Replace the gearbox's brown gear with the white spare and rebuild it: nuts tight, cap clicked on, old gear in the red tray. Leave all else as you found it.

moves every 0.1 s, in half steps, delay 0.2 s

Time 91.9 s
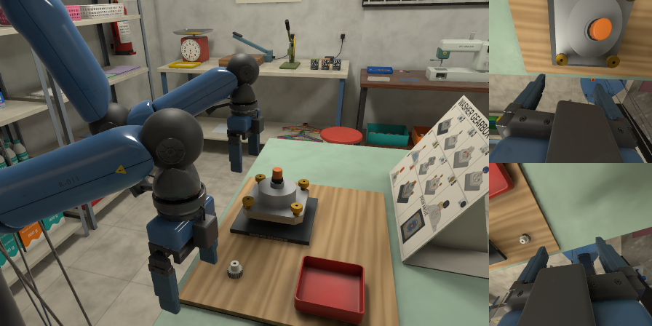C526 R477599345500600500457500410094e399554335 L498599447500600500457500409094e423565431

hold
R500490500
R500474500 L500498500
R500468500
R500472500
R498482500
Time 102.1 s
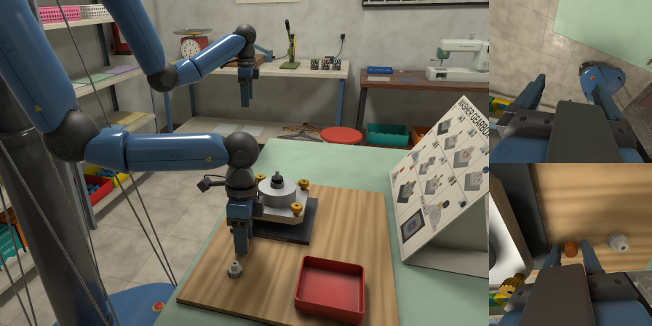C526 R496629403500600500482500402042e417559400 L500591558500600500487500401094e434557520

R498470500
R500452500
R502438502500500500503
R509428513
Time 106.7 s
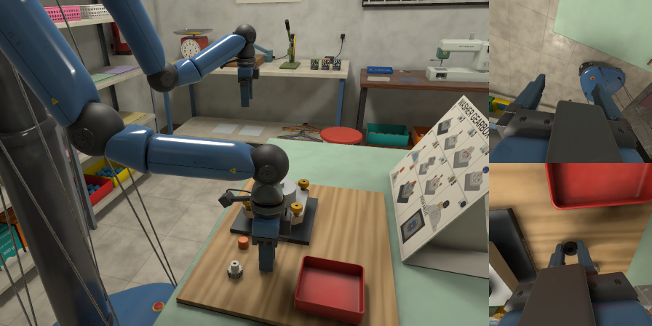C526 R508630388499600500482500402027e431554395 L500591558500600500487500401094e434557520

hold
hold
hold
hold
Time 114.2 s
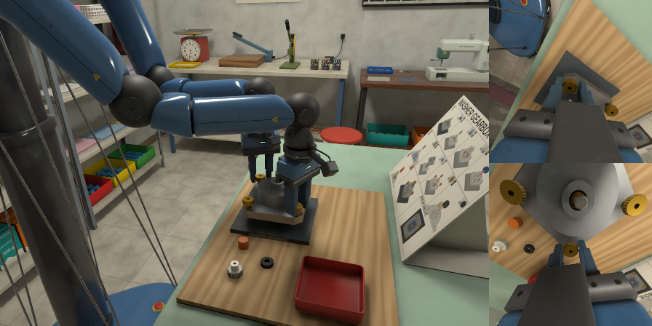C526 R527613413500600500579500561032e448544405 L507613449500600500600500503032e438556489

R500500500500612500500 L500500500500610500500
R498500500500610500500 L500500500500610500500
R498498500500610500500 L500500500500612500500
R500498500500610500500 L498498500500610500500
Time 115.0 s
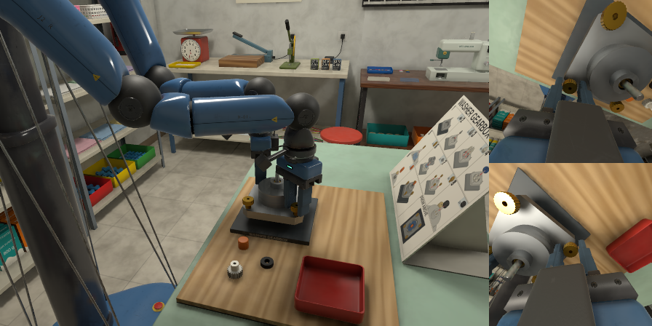C526 R527613413500600500549500413032e448545405 L507613449500600500489500401032e438555489

R500500500500612500500 L500500500500610498500
R498500500500610500500 L500498500500610500500
R498500500502610500500 L500498500500612500500
R500500500502612500500 L500500500500612500500
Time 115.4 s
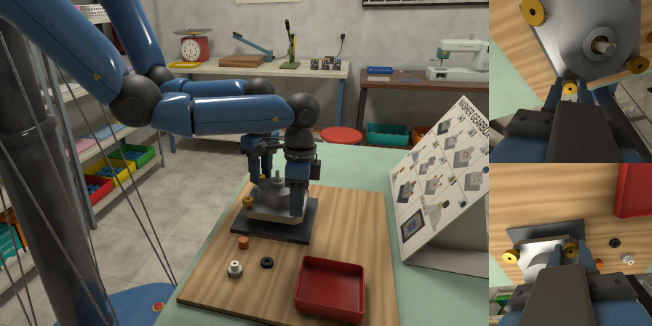C526 R527613413500600500466500406032e448544405 L508613449500600500418500443032e438556489

R500498500500612500500 L498500500502610500500
R500498500500610500500 L498500500500610498500
R500500500500610500500 L500500500500612500500
R500500500500604500468 L500498500500604500468
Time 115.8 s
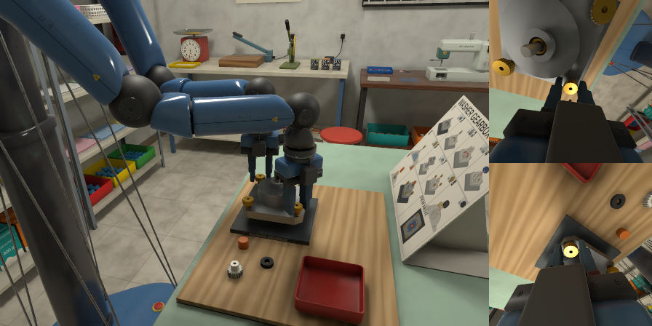C526 R527613413500600500407500464032e448544405 L508613449500600500403500525032e438555489

R500500500500564500500 L500498500500564500500
R498500500500520500500 L498500500500520500500
L500500500
R500498500
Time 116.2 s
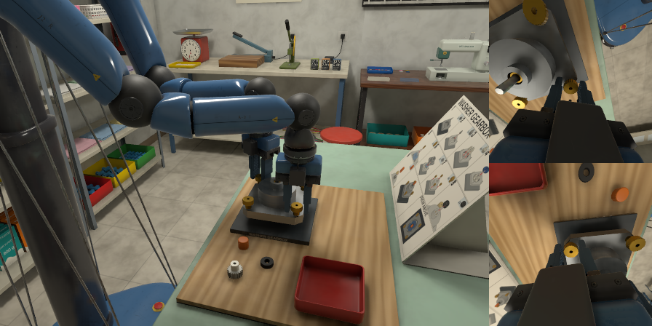C526 R527613413500600500403500523027e448544405 L507613450500600500435500576028e438555489

hold
R500498500500492500500 L500500500500492498500
R500498500500454500500 L500500500500452498500
R500498500500410500500 L500500498500410500500
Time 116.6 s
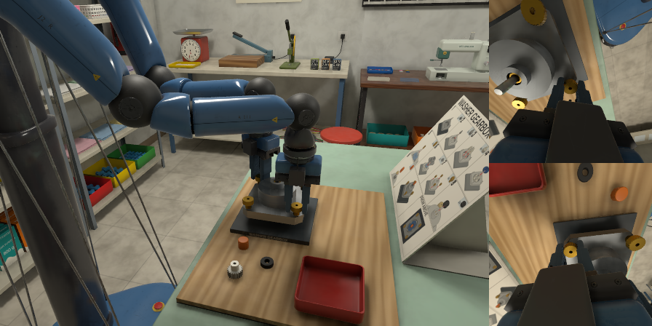C526 R527613413500600500402500522026e448544405 L507613450500600500434500575026e438555489

R500498500500392500500 L500500498500392500500
R500498500500390500500 L500500498500390500500
R500498500500388500500 L500500498500390500500
R500498500500388500500 L500500498500388500500
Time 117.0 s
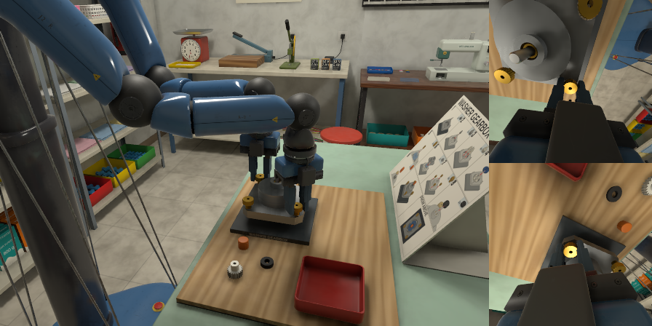C526 R527613413500600500410500457026e448544405 L507613450500600500402500518026e438555489

R500498500500390500500 L500500500500388500500
R500498500500390500500 L500500500500388500500
R500498500500390500500 L502500500500390500500
R500498500500388500500 L502500498500390500500
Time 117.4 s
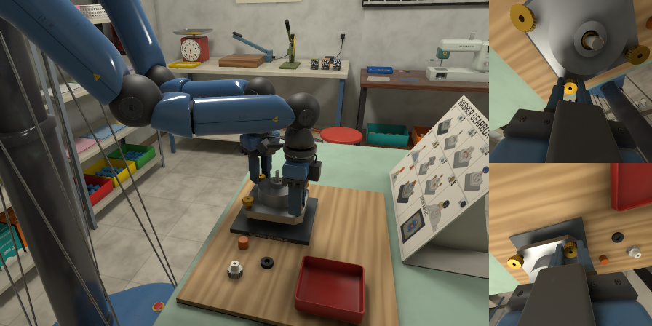C526 R527613413500600500473500404026e448544405 L507613450500600500422500437026e438556489

R500498500500388500500 L502500498500390500500
R500498500500388500500 L502500500500388498500
R500498500500390500500 L502500500500388498500
R500498500500390500500 L500500500500388500500
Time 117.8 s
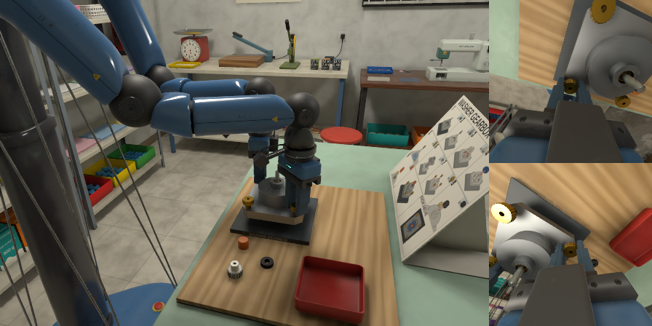C526 R527613413500600500555500417026e448544405 L507613450500600500496500400026e438555489

R500498500500390500500 L500500500500390500500
R500498500500388500500 L500500500500390500500
R500498498500388500500 L500500500500388500500
R500498498500390500500 L500500500500388500500
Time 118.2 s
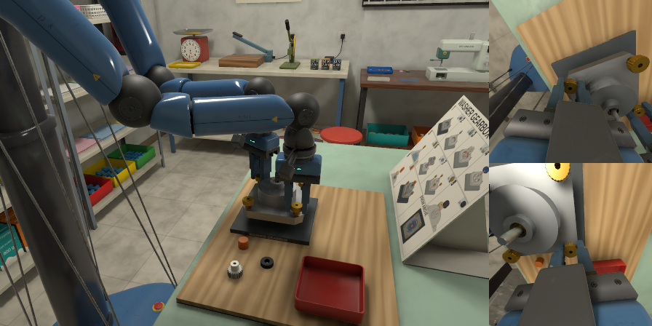C526 R527613413500600500599500487026e448544405 L507613450500600500573500431026e438556489

R500498498500388500500 L500500500500388500500
R500498500500388500500 L500500500500390500500
R500498500500390500500 L500500500500390500500
R500498500500398500510 L500500500500396500510
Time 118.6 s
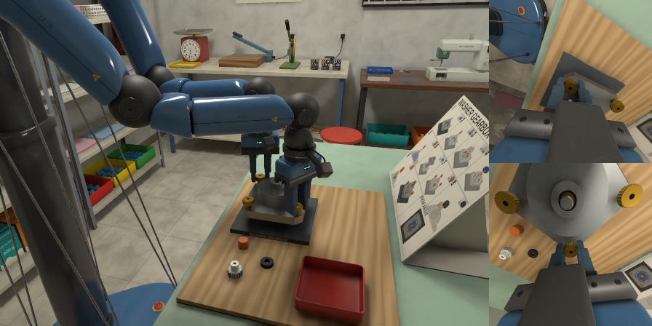C526 R527613413500600500574500567026e448545405 L507613450500600500599500511026e438556489

R500498500500436500506 L500500500500436500506
R500498500500478500500 L500500500500480500500
hold
L500498500500500500500
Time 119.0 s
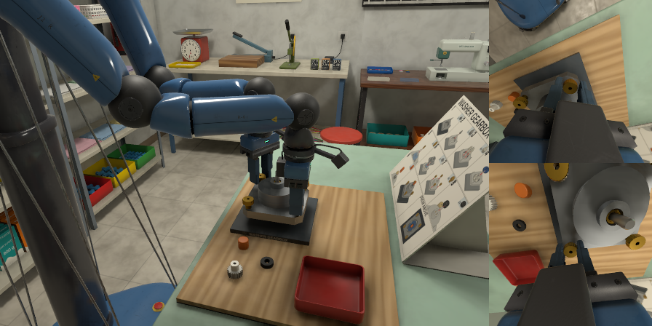C526 R527613413500600500524500597026e448545405 L507613450500600500576500565035e438556489

hold
hold
hold
R500500500500548500500 L500500500500548500500
R500500500500596500500 L500500500500596500500
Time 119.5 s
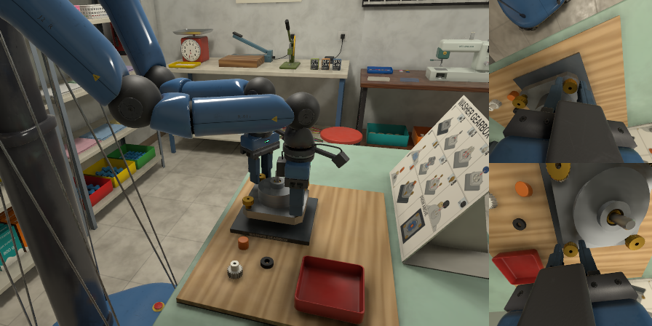C526 R527613413500600500523500597032e448545405 L507613450500600500576500565032e438556489

R500500500500610500500 L500500500500610500500
R498500500500610500500 L500500500500610500500
R498498500500610500500 L500500500500610500500
R500498500500612500500 L498498500500610500500
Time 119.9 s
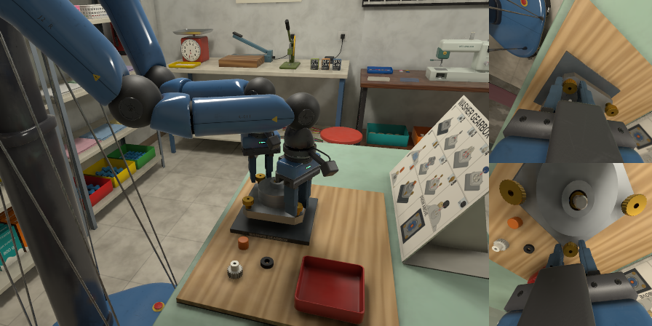C526 R527613413500600500579500561032e448545405 L508613450500600500600500503032e438555489

R500500500500612500500 L498498500500610500500
R500500500500610500500 L500500500500612500500
R498500500500610502500 L500500500500612500500
R500500500500610500500 L500500500500610500500
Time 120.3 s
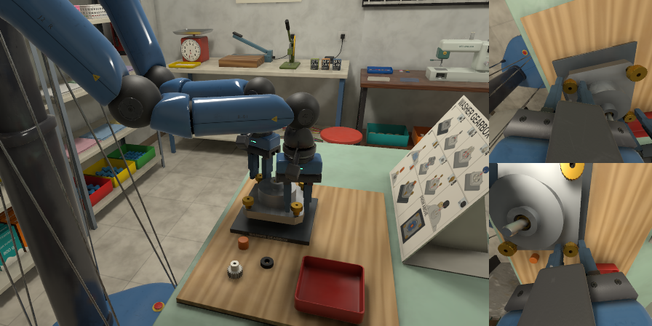C526 R527613413500600500598500480032e448545405 L507613450500600500568500427032e438556489

R500500500500612500500 L500500500500610500500
R498498500500612500500 L500498500500612500500
R500498500500610500500 L500498500500612500500
R500500500500610500500 L500500500500610500500
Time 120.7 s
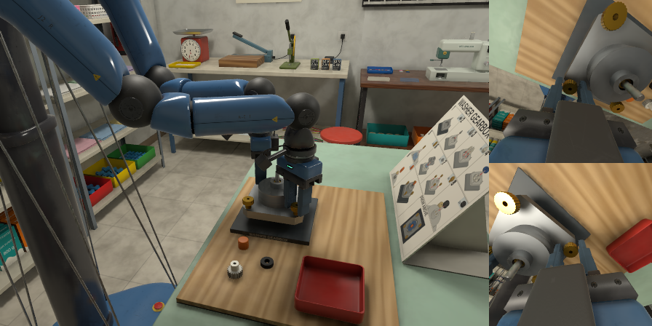C526 R527613413500600500549500413032e448544405 L508613450500600500489500401032e438556489

R500500500500612500500 L498500500500610500500
R500500500500612500500 L500500500500612500500
R500498500500612500500 L500500500500612500500
R498498500500610500500 L500498500500610498500
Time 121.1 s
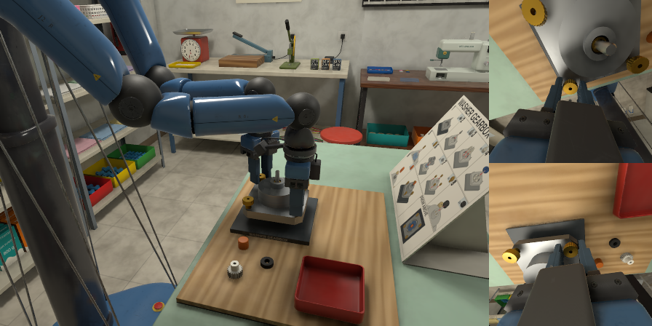C526 R527613413500600500466500406032e448544405 L507613450500600500418500443032e438556489

R498500500500610500500 L498498500500610498500
R500500500500610500500 L498500500500612500500
R500500500500612498500 L500500500500612500500
R500500500500604498468 L500500500500602500468
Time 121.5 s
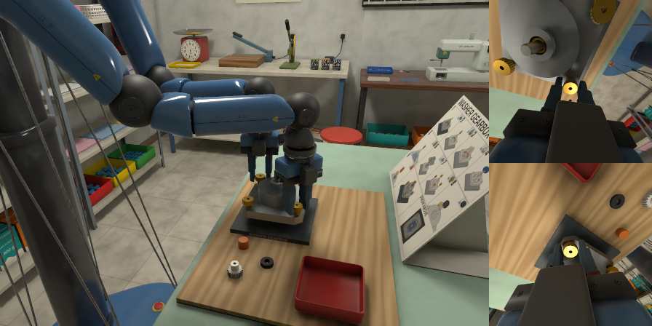C526 R527613413499600500407499464032e448544405 L507613450500600500403500525032e438556489

R500500500500564500500 L500498500500564500500
R500498500
L500500500
L500500500500500498500
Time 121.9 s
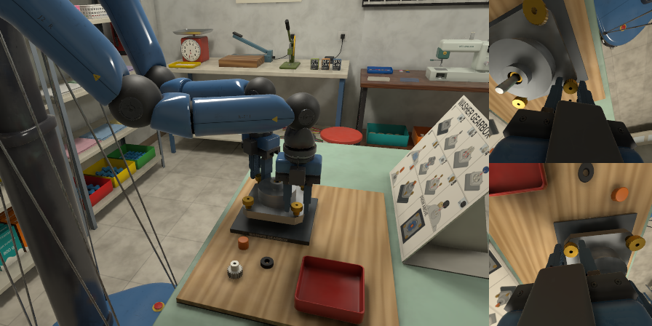C526 R527613413500600500403500523031e448544405 L507613450499600500435500576026e438555489

hold
R500500500500492500500 L500500500500492500500
R500500500500452500500 L500500500500452500500
R500500500500410500500 L500500498500410500500
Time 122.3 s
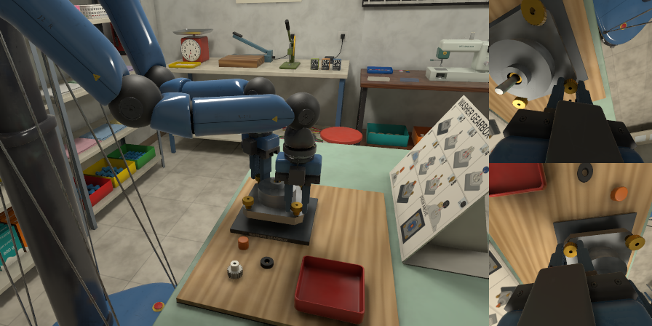C526 R527613413500600500403500522026e448544405 L507613450500600500434500575026e438556489

R500500500500392500500 L500500498500392500500
R500500500500390500500 L500500498500390500500
R500500500500390500500 L500500498500390500500
R500500500500388500500 L500500498500388500500
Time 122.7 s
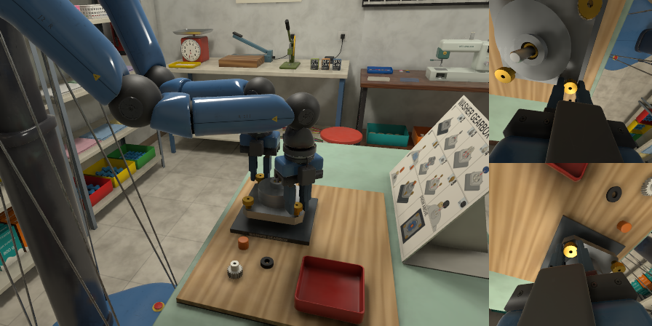C526 R527613413500600500410500457026e448544405 L507613450500600500402500518026e438556489

R500500500500388500500 L500500498500388500500
R500500500500390500500 L500500500500388500500
R500500500500390500500 L502500500500390500500
R500500500500388500500 L502500500500390500500
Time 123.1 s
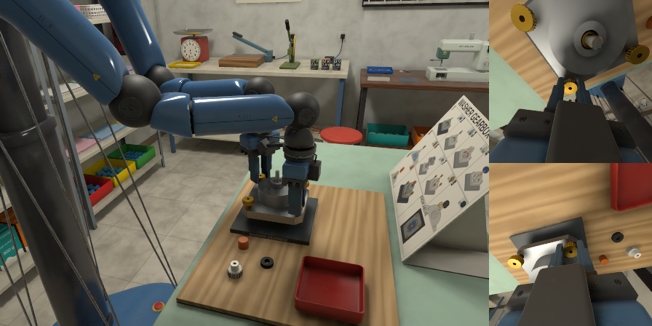C526 R527613413500600500473500404026e448544405 L507613450500600500422500438026e438556489

R500500500500388500500 L502500500500388500500
R500500500500390500500 L502500500500388500500
R500500500500390500500 L502500500500390500500
R500500500500388500500 L502500500500388500500
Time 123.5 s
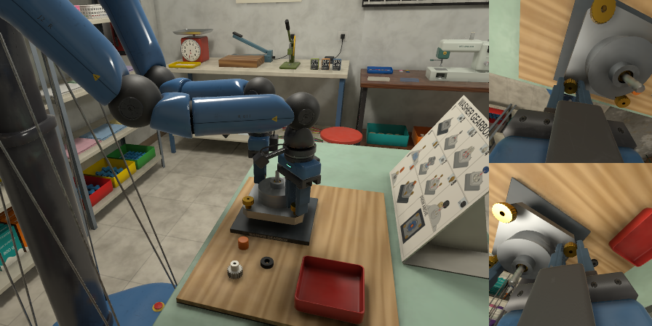C526 R527613413500600500555500417026e448544405 L507613450500600500496500400026e438555489

R500500500500388500500 L502500500500388500500
R500500500500390500500 L502500500500390500500
R500500500500388500500 L500500500500388500500
R500500500500388500500 L500500500500388498500
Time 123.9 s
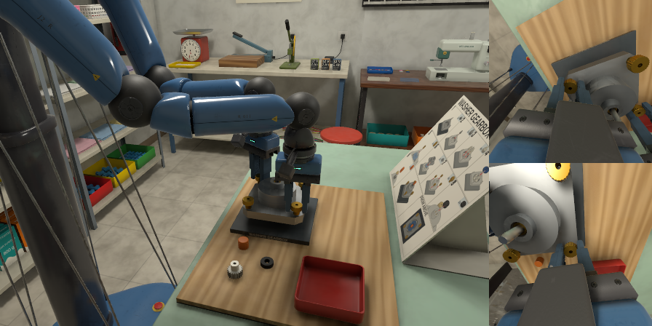C526 R527613413500600500599500487026e448544405 L507613450499600500573501431026e438555489

R500500500500388500500 L500500500500388500500
R500500500500390500500 L500500500500390500500
R500500500500390500500 L500500500500390500500
R500500500500396500510 L500500500500396500510
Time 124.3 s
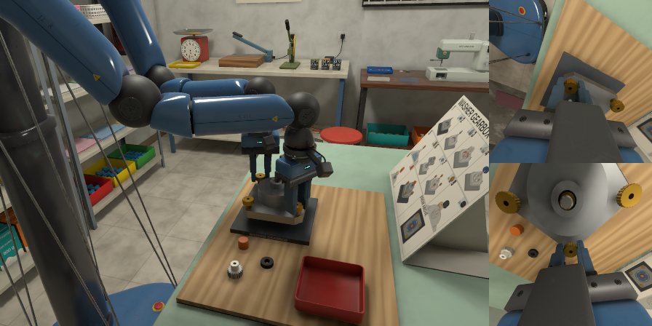C526 R527613413500600500574500567026e448544405 L507613450500600500599500511026e438555489

R500500500500436500506 L500500500500436500506
R500500500500478500500 L500500500500478500500
hold
R500498500500508500500 L500500500500508500500
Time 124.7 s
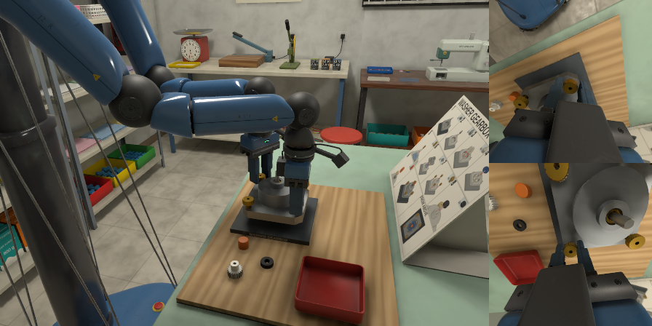C526 R527613413500600500524500597033e448544405 L507613450500600500576500565036e438555489

R500498500500548500500 L500500500500550500500
R500500500500590500500 L500498500500590500500
R500500500500608500500 L500498500500608500500
R498498500500612500500 L500500500500612500500
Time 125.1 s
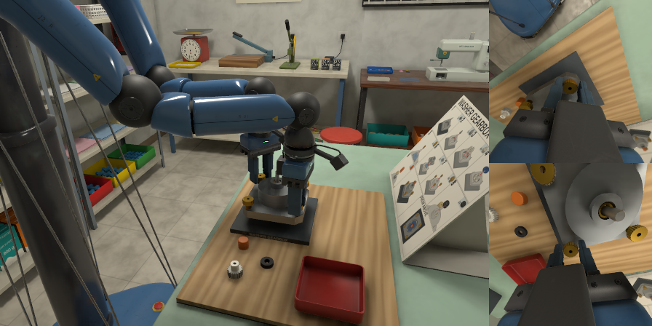C526 R527613413500600500547500588032e448544405 L508613450500600500590500544032e438555489

R498498500500612500500 L500500500500610500500
R500500500498612500500 L498498500500610500500
R500500500498612500500 L498498500500612500500
R500500500500610500500 L500500500500612500500
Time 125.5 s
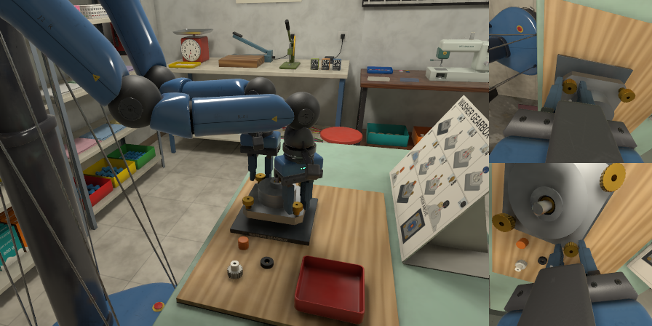C526 R527613413500600500597500522032e448545405 L508613449500600500592500462032e438555489

R500500500500610500500 L500500500500610500500
R500498500500612500500 L500500500500610500500
R498498500500610500500 L500500500500612500500
R498500500500610500500 L500500500500612500500
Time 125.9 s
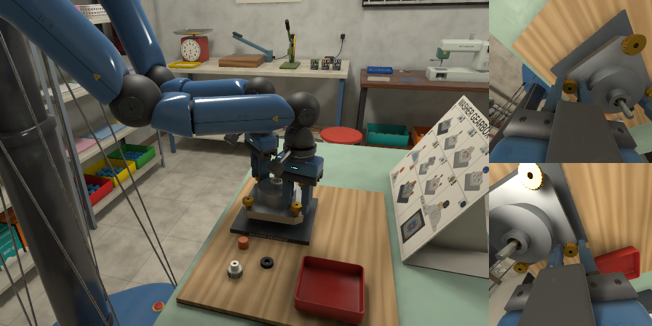C526 R527613413500600500581500441032e448544405 L508613449500600500531500405032e438555489

R500500500500612500500 L500500500500610500500
R500500500500612500500 L498500500500610500500
R500500500500610500500 L500498500500612500500
R500500500500610500500 L500498500500612500500
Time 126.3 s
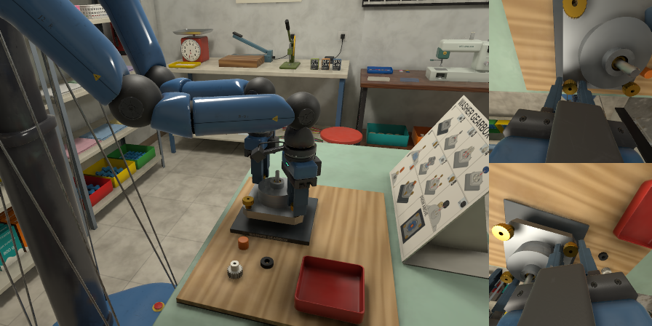C526 R527613413500600500508500400032e448544405 L508613449500600500449500414032e438555489

R500498500500612500500 L500500500500610500500
R500498500500612500500 L498500500500610500500
R500500500500610498500 L500498500500610500500
R500500500500612498500 L500498500500612500500
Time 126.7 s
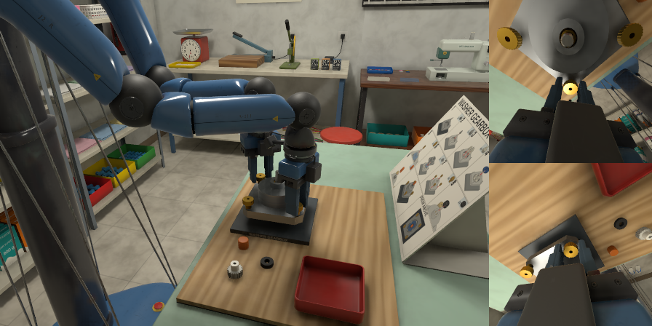C526 R527613413499600500430500428032e448544405 L508613449500600500402500483032e438555489

R498500500500610500500 L500500500500612498500
R498498500500602500468 L498500500500604498468
R500498500500564500500 L498500500500564500500
hold
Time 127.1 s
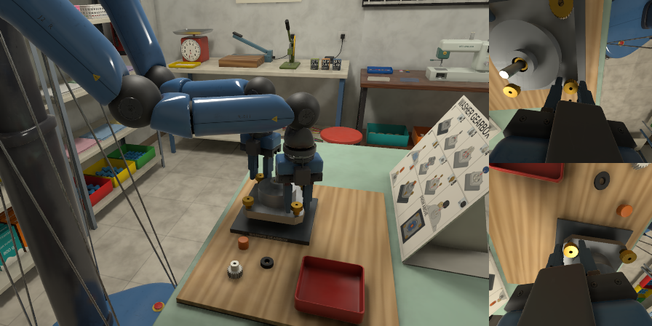C526 R527613413500600500400500504032e448545405 L508613449500600500422500563032e438555489

hold
R500500500500500500500
hold
hold
